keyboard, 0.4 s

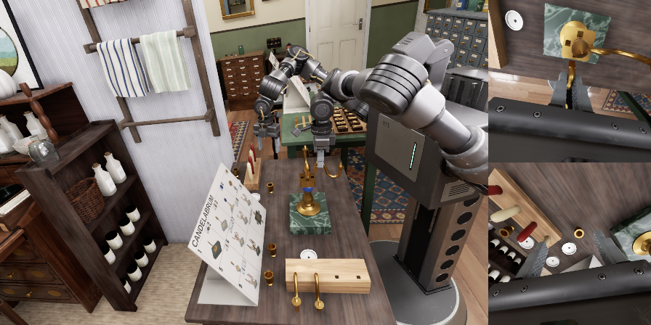R 26 577 1058, 0 100 0, 85 0 -53, 76. L 192 518 794, -3 100 0, 19 1 98, 11. Base. Camera 780, -8 51 85, 99 15 0

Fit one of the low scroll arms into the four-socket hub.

L> a1 f12 w6 q2 x11
